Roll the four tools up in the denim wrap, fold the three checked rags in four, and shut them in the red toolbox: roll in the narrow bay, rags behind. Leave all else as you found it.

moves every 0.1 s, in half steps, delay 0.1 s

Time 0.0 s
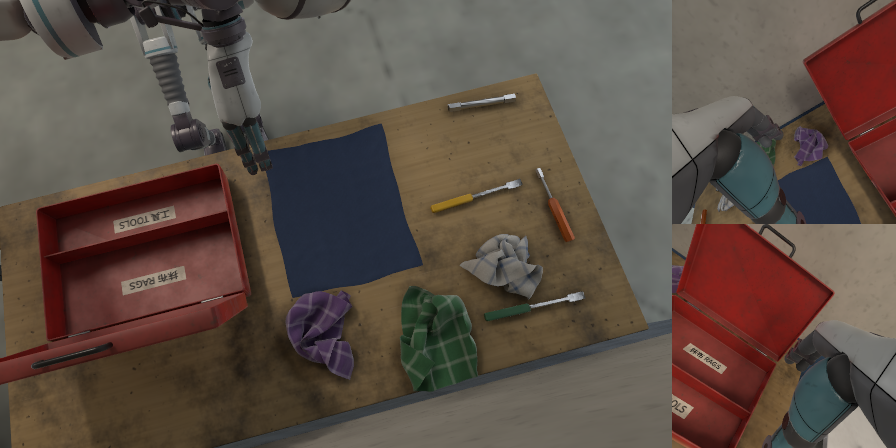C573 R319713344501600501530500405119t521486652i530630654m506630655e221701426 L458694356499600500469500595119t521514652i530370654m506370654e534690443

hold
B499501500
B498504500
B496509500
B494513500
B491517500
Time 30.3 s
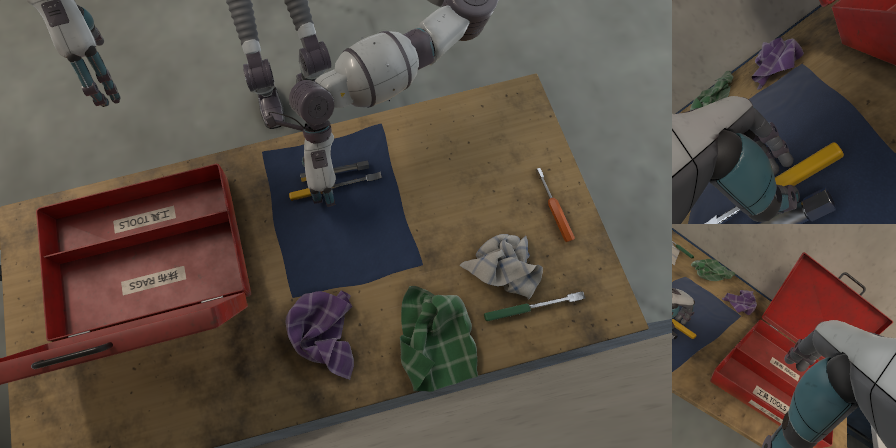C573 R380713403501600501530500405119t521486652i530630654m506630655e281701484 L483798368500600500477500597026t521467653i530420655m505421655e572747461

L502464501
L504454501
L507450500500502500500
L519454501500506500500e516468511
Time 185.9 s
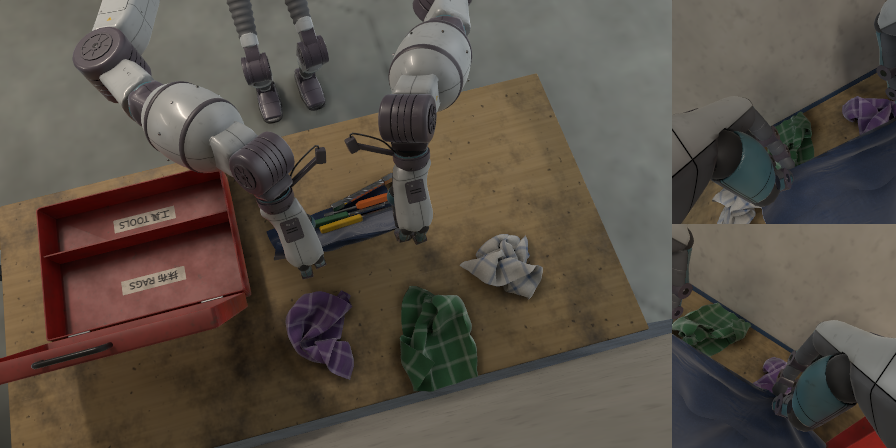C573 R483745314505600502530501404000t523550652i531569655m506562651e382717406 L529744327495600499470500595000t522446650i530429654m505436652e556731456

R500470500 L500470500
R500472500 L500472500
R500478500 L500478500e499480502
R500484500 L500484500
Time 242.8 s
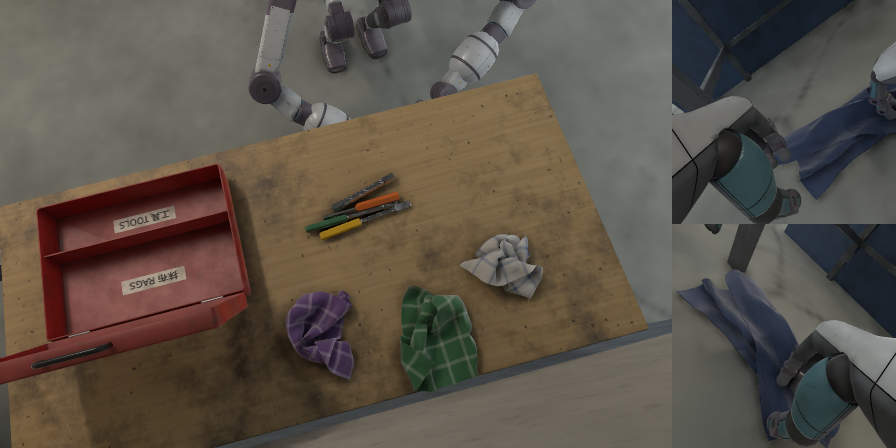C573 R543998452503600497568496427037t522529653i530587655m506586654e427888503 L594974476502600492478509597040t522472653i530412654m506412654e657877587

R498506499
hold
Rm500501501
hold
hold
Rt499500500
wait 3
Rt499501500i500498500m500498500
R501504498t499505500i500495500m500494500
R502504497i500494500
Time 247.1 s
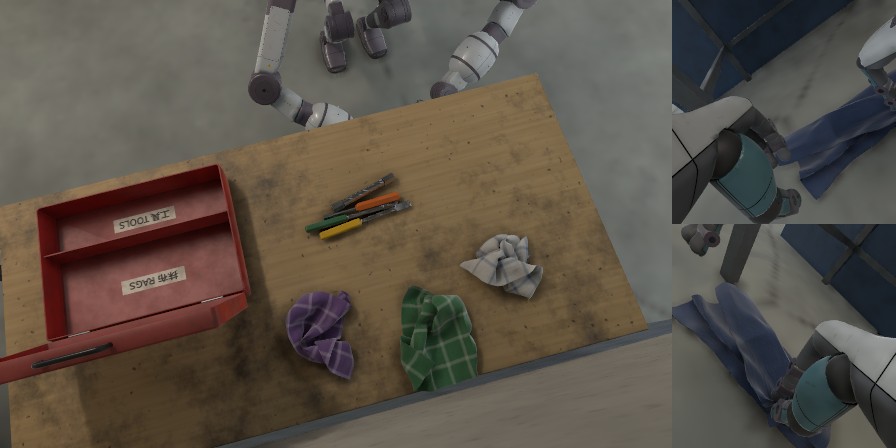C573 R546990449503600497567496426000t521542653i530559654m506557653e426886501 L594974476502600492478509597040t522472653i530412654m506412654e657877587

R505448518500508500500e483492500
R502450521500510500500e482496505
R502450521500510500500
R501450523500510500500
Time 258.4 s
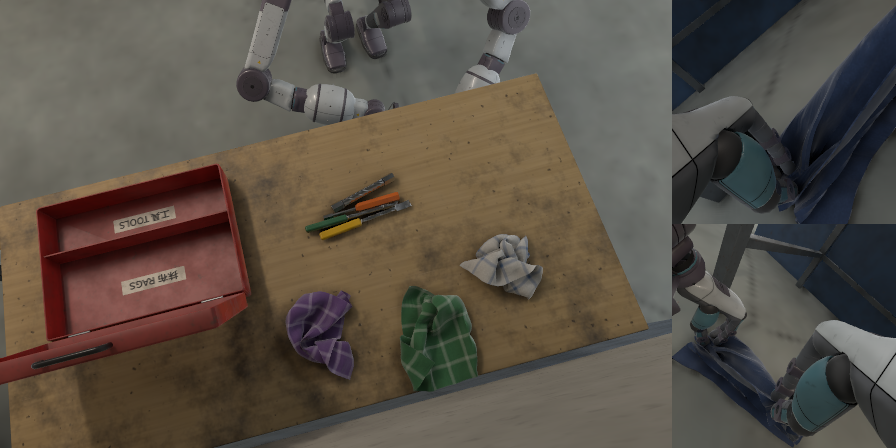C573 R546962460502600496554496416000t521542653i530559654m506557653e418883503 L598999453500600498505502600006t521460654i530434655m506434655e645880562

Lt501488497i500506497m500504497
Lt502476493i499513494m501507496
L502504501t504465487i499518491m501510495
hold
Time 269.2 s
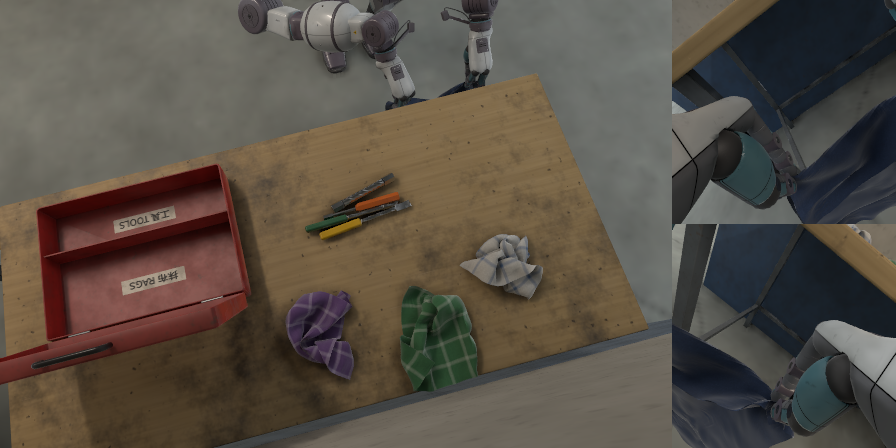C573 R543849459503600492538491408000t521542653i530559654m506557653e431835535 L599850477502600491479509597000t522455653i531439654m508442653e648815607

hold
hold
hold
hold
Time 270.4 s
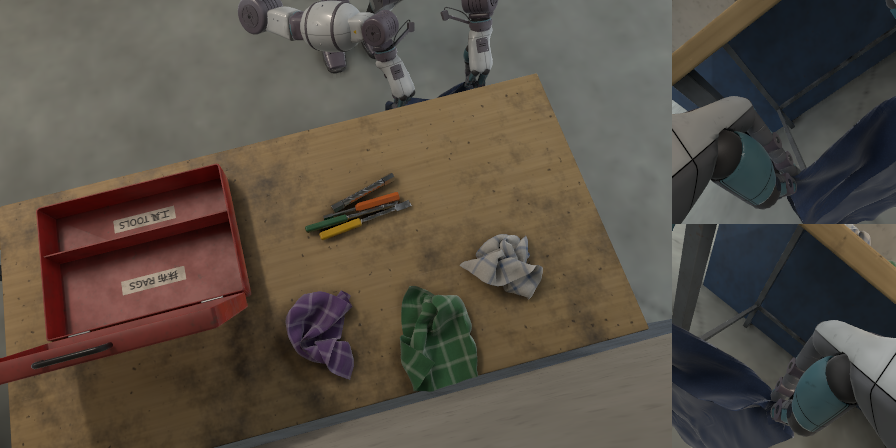C573 R543849459503600492538491408000t521542653i530559654m506557653e431835535 L599849477503600491479509597000t522455653i531439654m508442653e648816607

R496456499498502499500 L497456498497502501500
R494438498496504499500 L498438496
R492420497496504499500 L496420495496500499500
R492410497496506499500 L495410494496500499500
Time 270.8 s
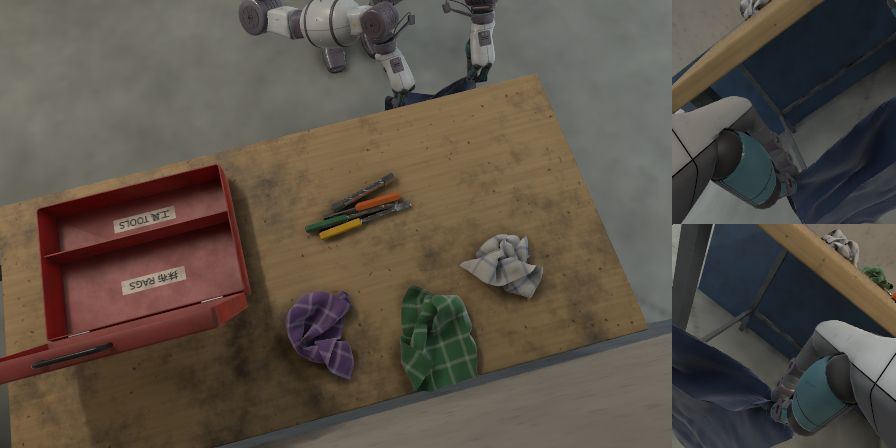C573 R542839459504599490536489407000t521542653i530559654m506557653e432834533 L598840476502599490479511597000t522455653i531439654m508442653e649814605

R491404499496506499500e515480464 L495406494496502499500e514474466
R491404499496506499500e514478461 L496402492496502499500e516472463
R491406496496506499500e518476459 L495404494496500499500e513474460
R492406494497504498500e524478458 L493406493496500499500
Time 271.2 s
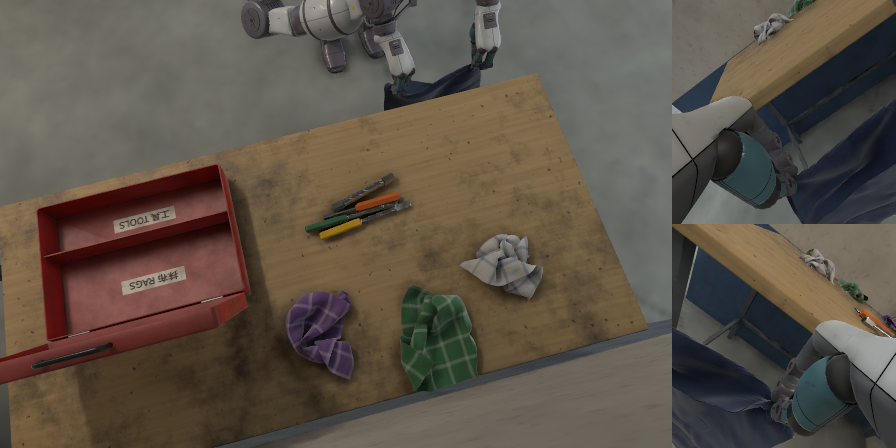C573 R540820458504599486532486407000t521542653i530559654m506557653e435830526 L597820474503599486480514597000t522455653i531439654m508442653e651810599

R494406491497504498500e527474453 L496408488
R497408486497504501500e529468447 L499408480497502501500
R501410477497502501500 L503410471
R504414469 L507414466498500499500
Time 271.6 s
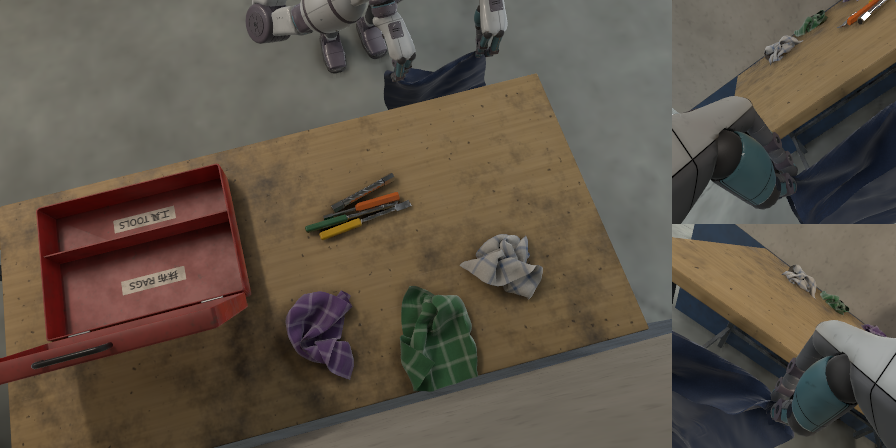C573 R539801456505599484530483406000t521542653i530559654m506557653e440825517 L596801471503599483481517597000t522455653i531439654m508442653e653805589

R504424469 L507422466
R503434471 L504432469
R503452478500502500500 L504452476
R502470487 L503470485
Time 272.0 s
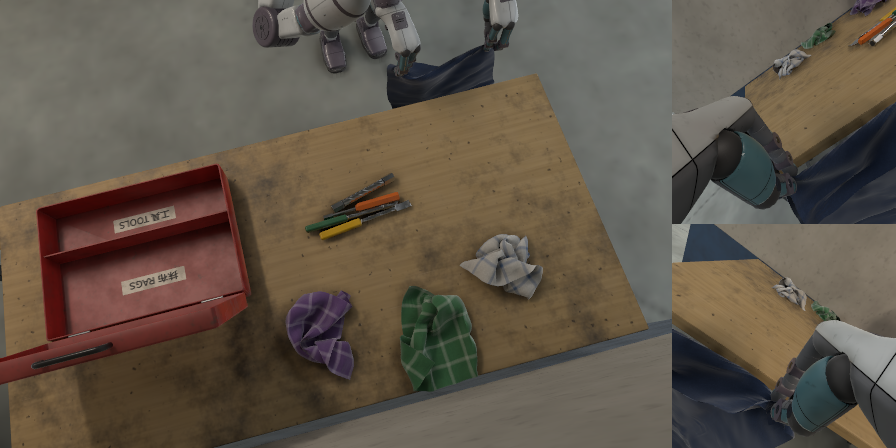C573 R539786450505598483530483406000t521542653i530559654m506557653e448817507 L598786465503599483481517597000t522455653i531439654m508442653e652799577

R502486494 L502486494
hold
hold
hold
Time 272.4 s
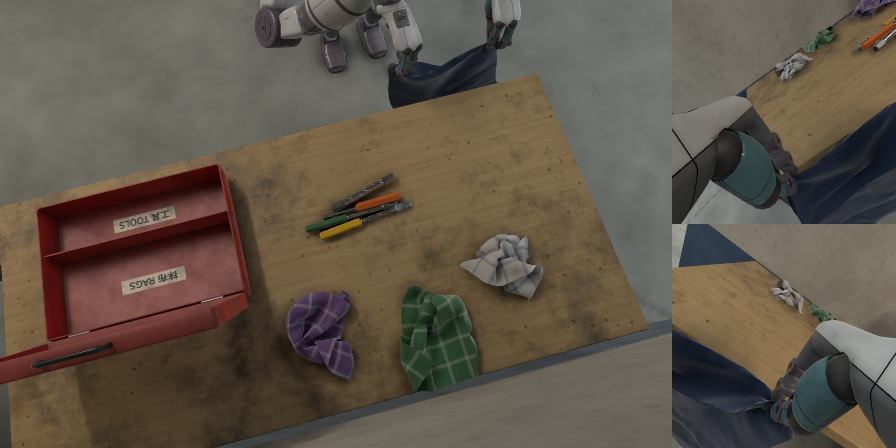C573 R540784449505598483529483406000t521542653i530559654m506557653e450815505 L598784463503599483481517597000t522455653i531439654m508442653e651797573

hold
hold
hold
hold
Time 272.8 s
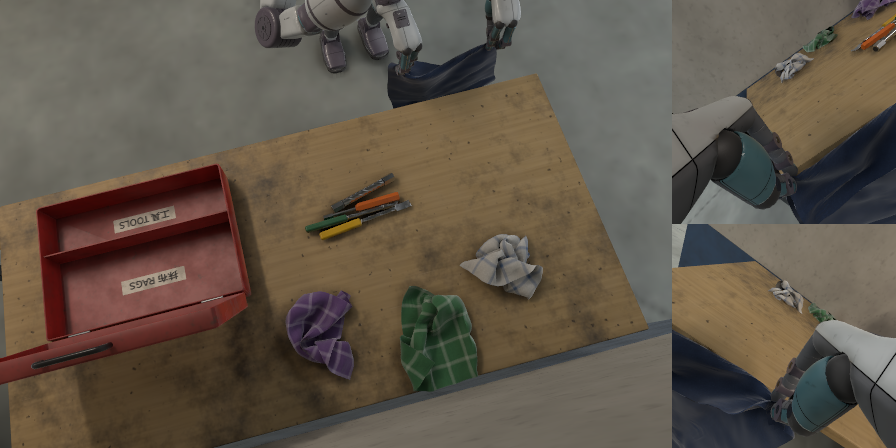C573 R540784449505598483529483406000t521542653i530559654m506557653e450815505 L598784463503599483481517597000t522455653i531439654m508442653e651797574

B501500500
B508500500
B522500500
R501502496 B538500500
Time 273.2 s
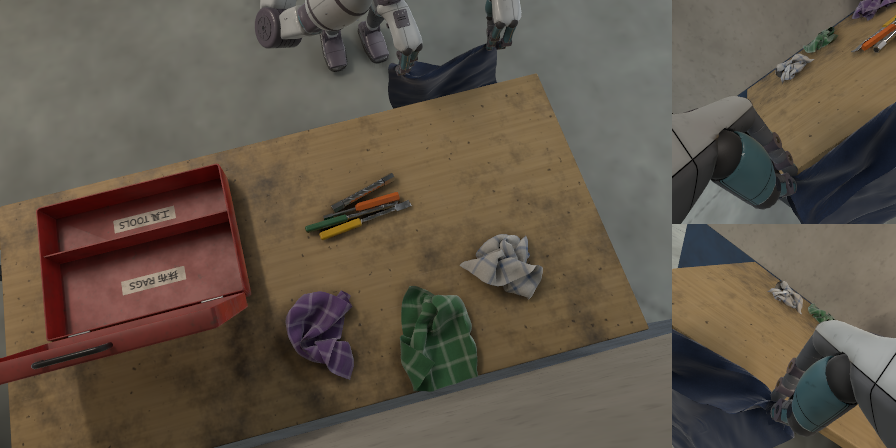C573 R540783448505598483529482406000t521542653i530559654m506557653e450815504 L598783462503598483481518597000t522455653i531439654m508442653e651797573

B551500501
B559500501
B561500501
B557500500
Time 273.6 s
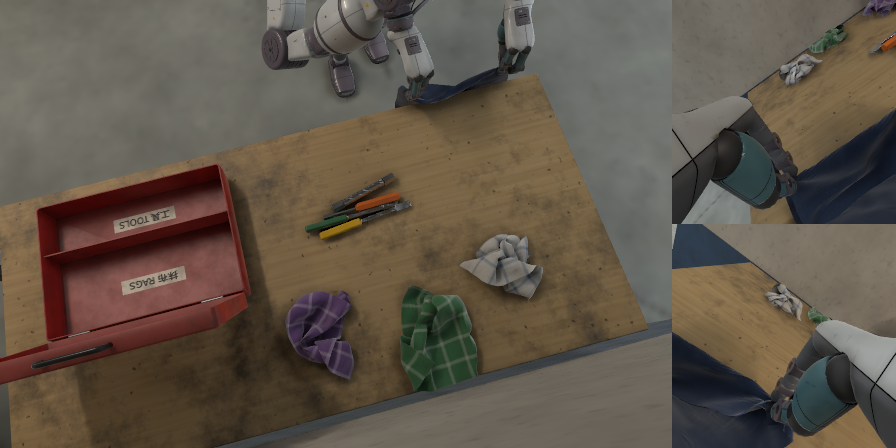C573 R547784427505598483529482406000t521542653i530559654m506557653e456815486 L605784442503599483480517597000t522455653i531439654m508442653e657797555

B547500500
B534500500
B518500500
hold
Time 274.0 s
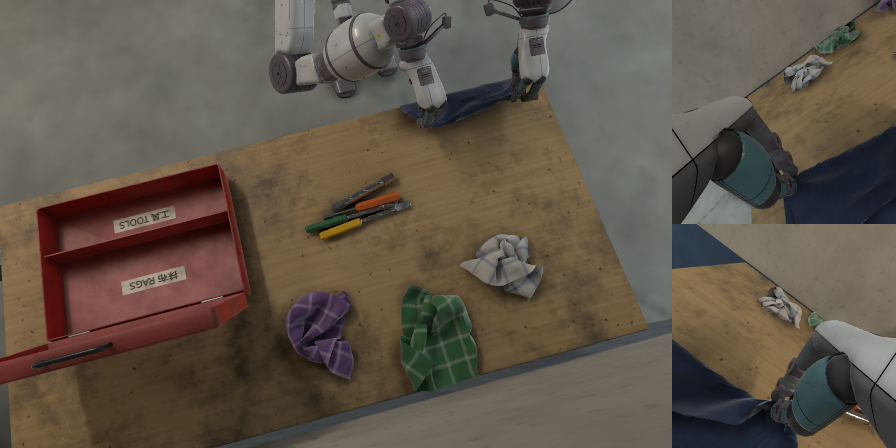C573 R552784409505599484529483406000t521542653i530559654m506557653e462815466 L610784424503599484480517597000t522455653i531439654m508442653e663797536

hold
hold
hold
hold
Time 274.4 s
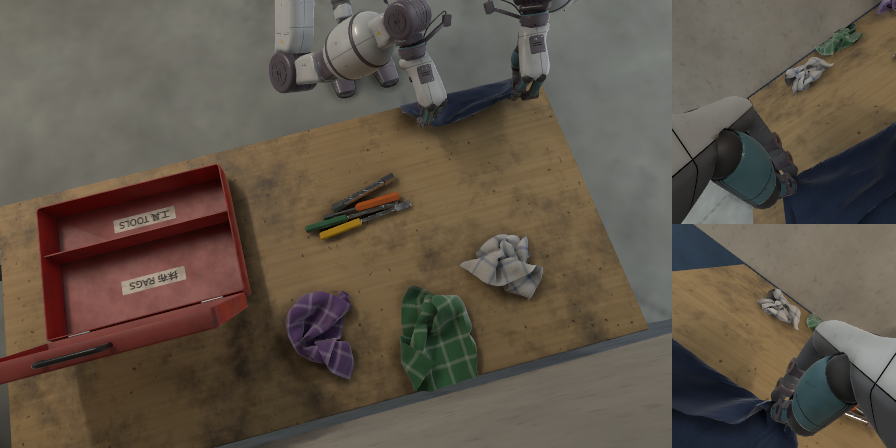C573 R552783410505598483529482406000t521542653i530559654m506557653e462815465 L610783425503598483480517597000t522455653i531439654m508442653e663797535

hold
hold
hold
hold
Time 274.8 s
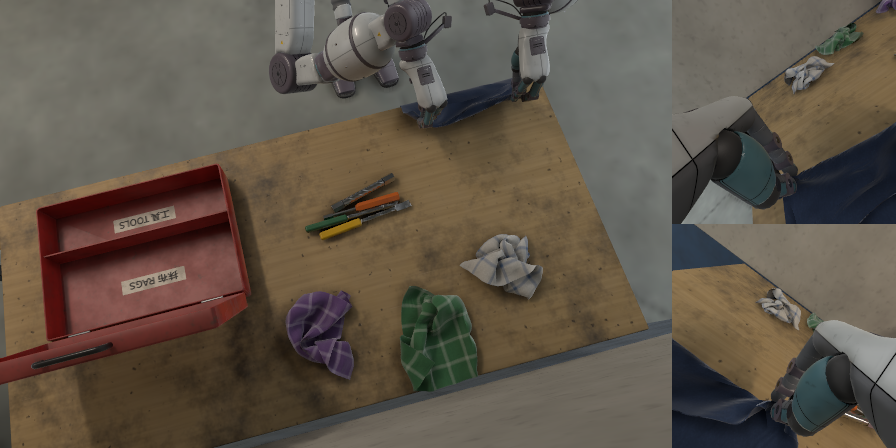C573 R552784410505598483529482406000t521542653i530559654m506557653e462815465 L610784424503599483480517597000t522455653i531439654m508442653e663797535

hold
hold
hold
hold
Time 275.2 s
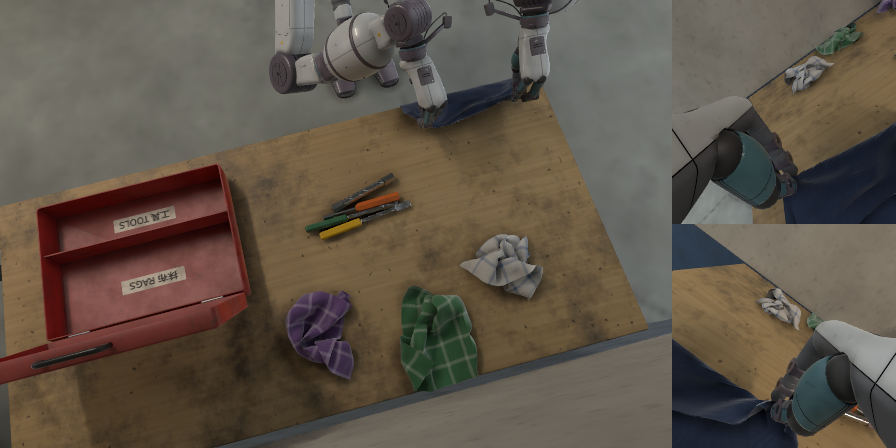C573 R552784410505598483529483406000t521542653i530559654m506557653e462815465 L610784424503599483480517597000t522455653i531439654m508442653e663797535

hold
hold
hold
hold
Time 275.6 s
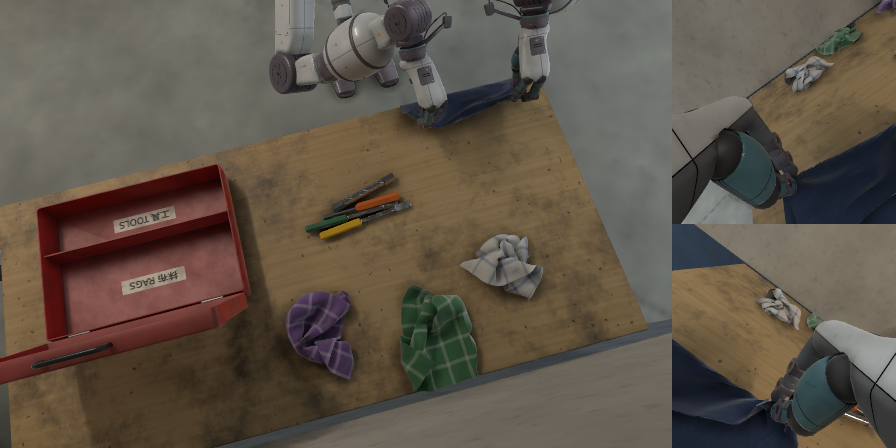C573 R552784410505598483529482406000t521542653i530559654m506557653e462815465 L610784424503599483480517597000t522455653i531439654m508442653e663797535

hold
hold
hold
hold
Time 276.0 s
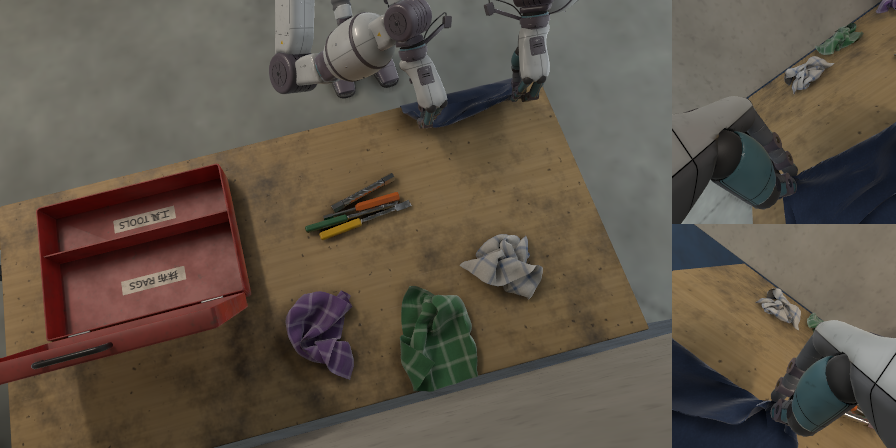C573 R552784410505598483529482406000t521542653i530559654m506557653e462815465 L610784424503599483480517597000t522455653i531439654m508442653e663797535

hold
hold
hold
hold
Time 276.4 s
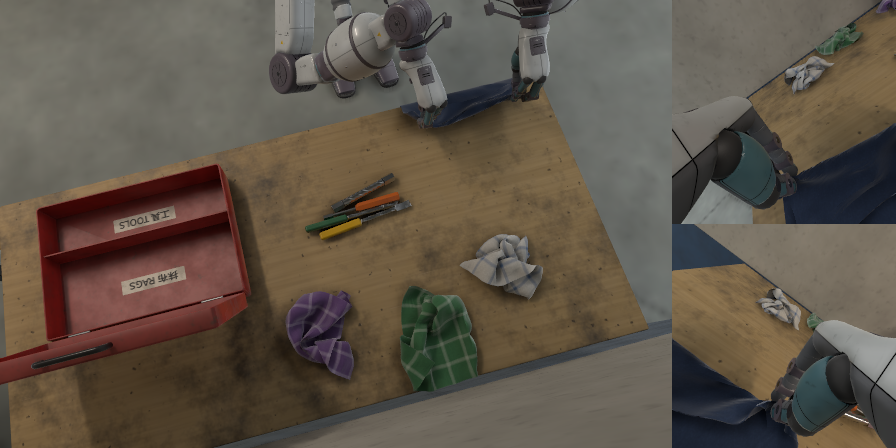C573 R552784410505598483529482406000t521542653i530559654m506557653e462815465 L610784424503599483480517597000t522455653i531439654m508442653e663797535

hold
hold
hold
hold
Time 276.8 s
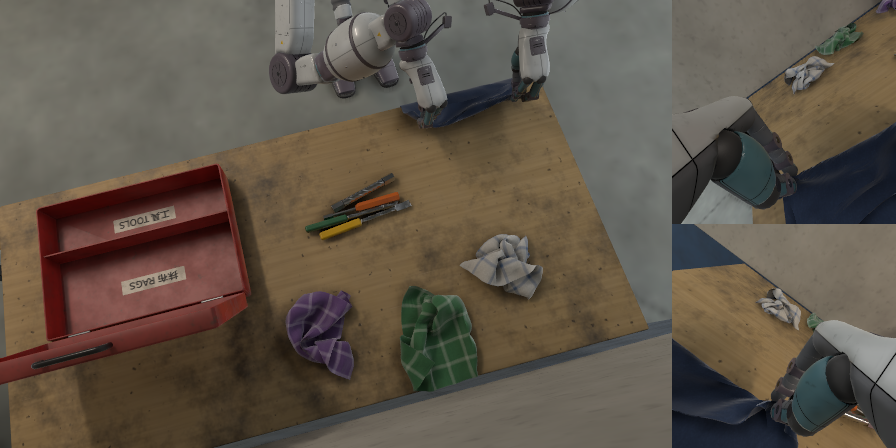C573 R552784410505598483529482406000t521542653i530559654m506557653e462815465 L610784424503599483480517597000t522455653i531439654m508442653e663797535

hold
hold
hold
hold
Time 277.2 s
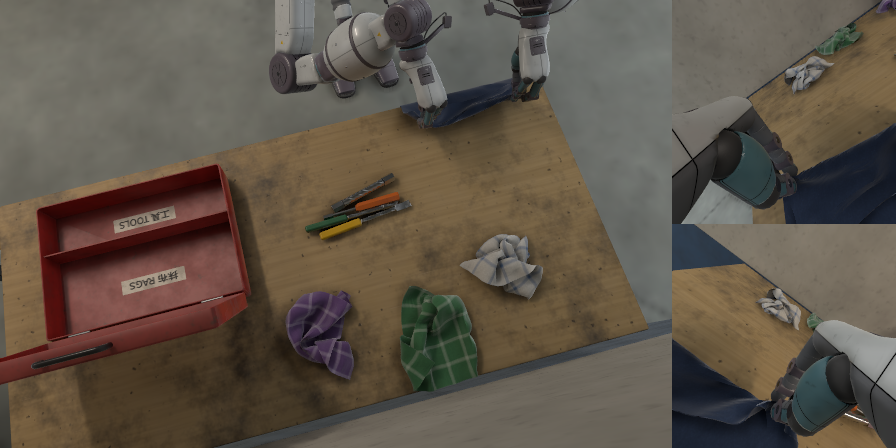C573 R552784410505598483529482406000t521542653i530559654m506557653e462815465 L610784424503599483480517597000t522455653i531439654m508442653e663797535

hold
hold
hold
hold
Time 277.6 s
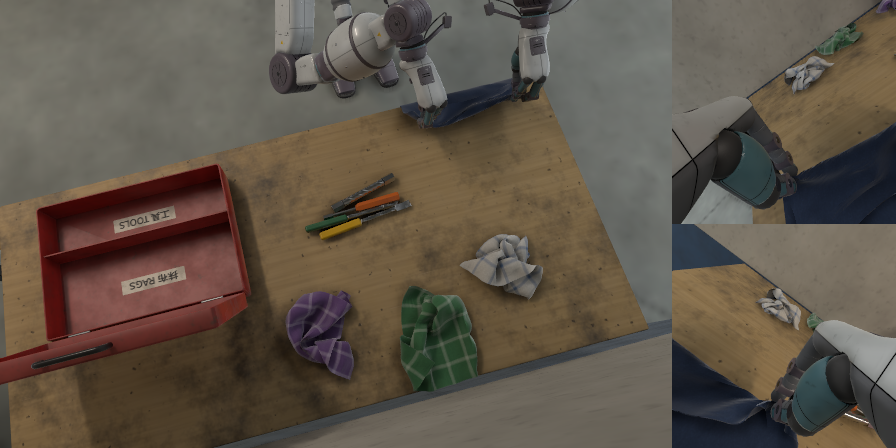C573 R552784410505598483529482406000t521542653i530559654m506557653e462815465 L610784424503599483480517597000t522455653i531439654m508442653e663797535

hold
hold
hold
hold
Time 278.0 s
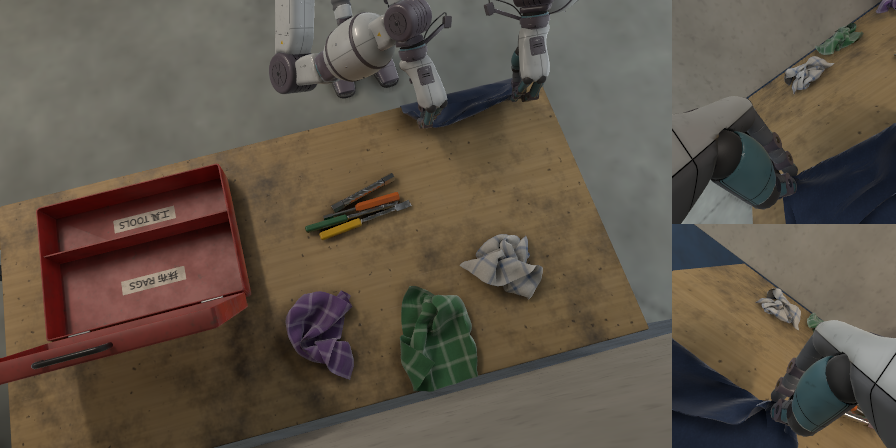C573 R552784410505598483529482406000t521542653i530559654m506557653e462815465 L610784424503599483480517597000t522455653i531439654m508442653e663797535

hold
hold
hold
hold
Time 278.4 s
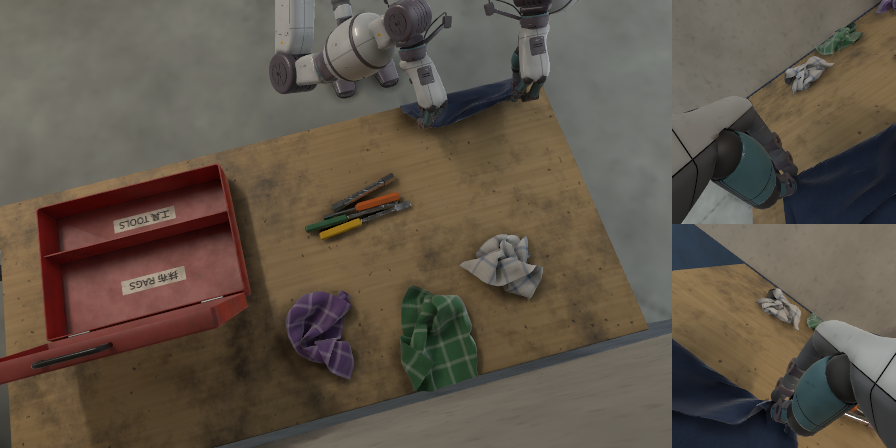C573 R552784410505598483529482406000t521542653i530559654m506557653e462815465 L610784424503599483480517597000t522455653i531439654m508442653e663797535

hold
R502502494 L502502494
R503504485 L504504488
R505510472498498499500 L504510476
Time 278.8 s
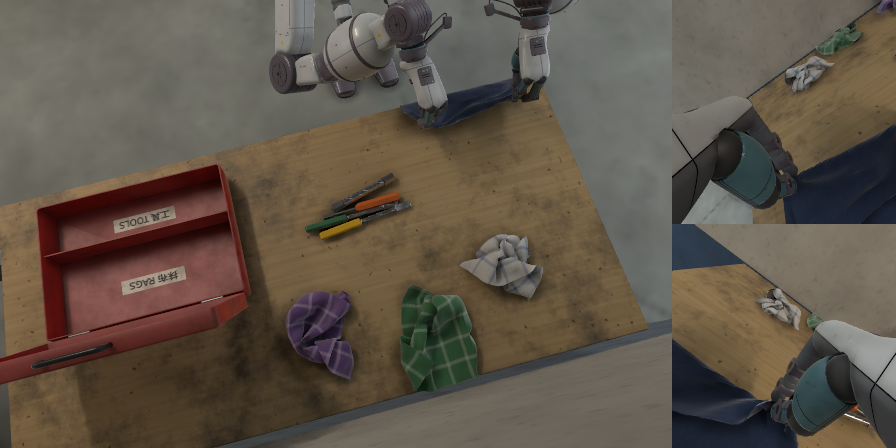C573 R552784409505598483529483406000t521542653i530559654m506557653e462815465 L610784424503599483480517597000t522455653i531439654m508442653e663797535

R508514460 L507514466498502499500
R511518449498496499500 L509518455
R513520443 L511518449496502499500
R513522439497496498500 L513520446496502499500
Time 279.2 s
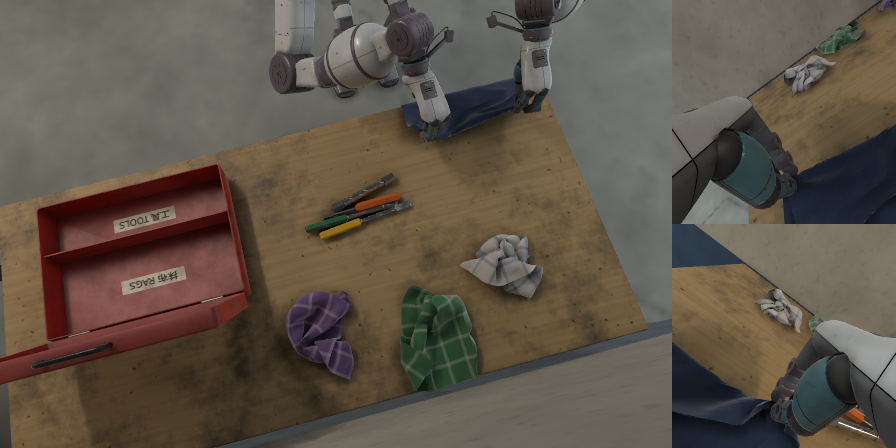C573 R554787399505598483531482407000t521542653i530559654m506557653e462814465 L612787415503598482482518597000t522455653i531439654m508442653e661798531

R513520439497496498500 L513520446496504499500
R513518439497496498500 L512520447
R513518439 L512518447
R513518439497498498500 L513516446496500499500
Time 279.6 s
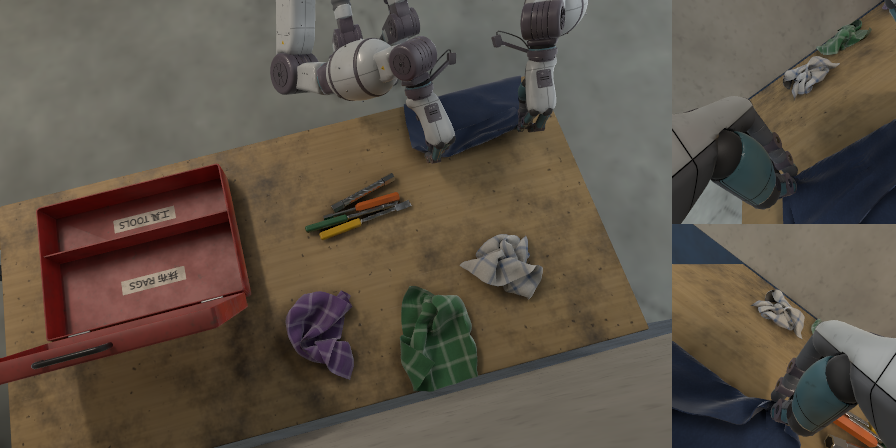C573 R557791388507598482533481408000t521542653i530559654m506557653e463813464 L615791405503598481483519597000t522455653i531439654m508442653e659798529

R513514439496498499500e505486486 L513512446
R514510437 L513510443e488492475
R514506437497500498500 L514506441
R514506437497500498500 L514506444496502499500
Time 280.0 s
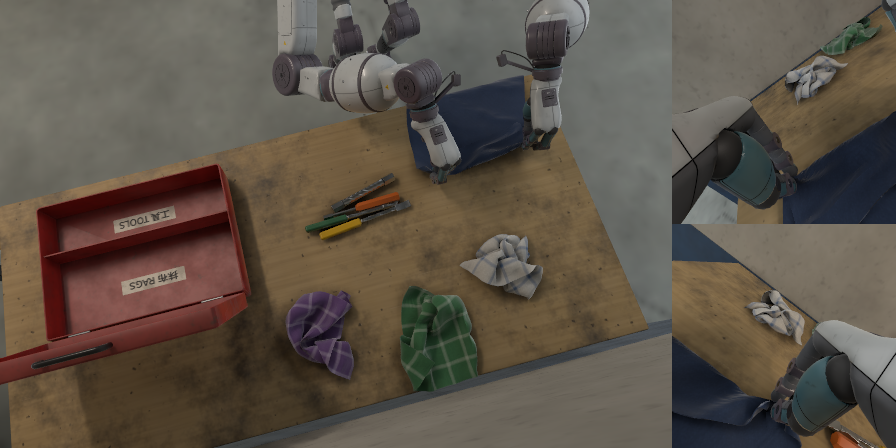C573 R561793373507598481534479408000t521542653i530559654m506557653e466809460 L618793392503598480483521596000t522455653i531439654m508442653e655797522

R515506435 L513506443
R515506435497500498500 L515504443
R515506435 L515504443
R514506437496500499500 L514504444497498498500
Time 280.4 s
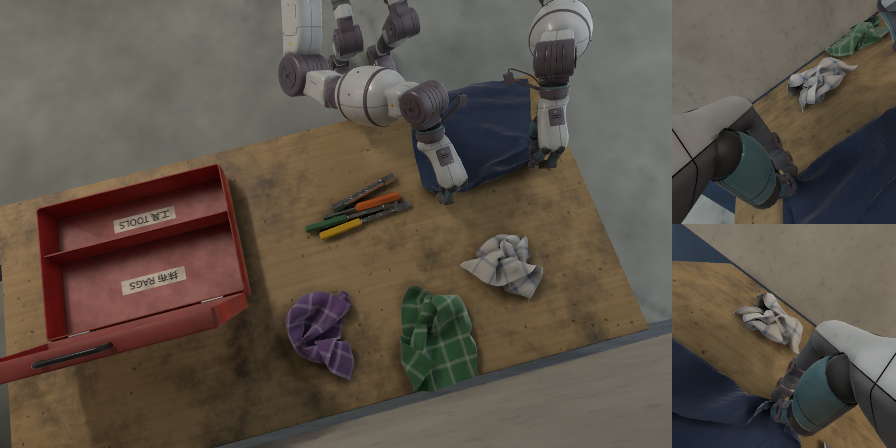C573 R563794362508598480534478409000t521542653i530559654m506557653e470806457 L620794382503598478484522596000t522455653i531439654m508442653e652796517

R514504437496500499500 L513506446
R514504444 L511506449496500499500
R511504452 L512504455
R509502465497500498500 L507504468
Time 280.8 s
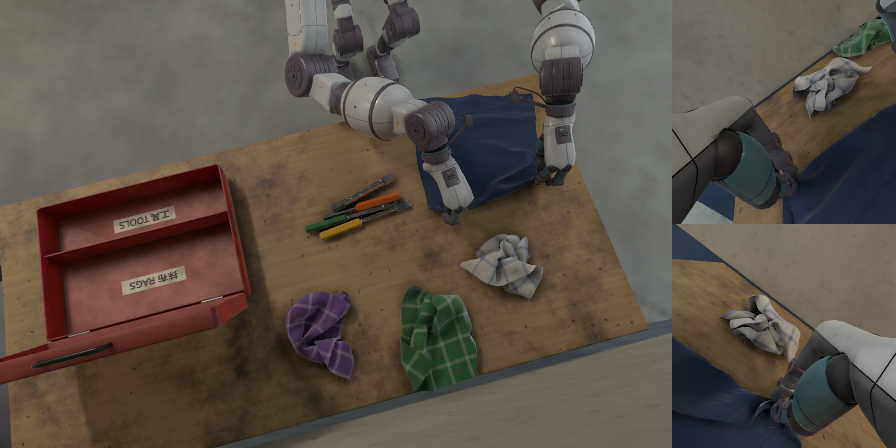C573 R566795349508597478534477409000t521542653i530559654m506557653e475801454 L623796371504597477484523596000t522455653i531439654m508442653e648793510

R506502477 L504500481
L501500491
hold
R500500500
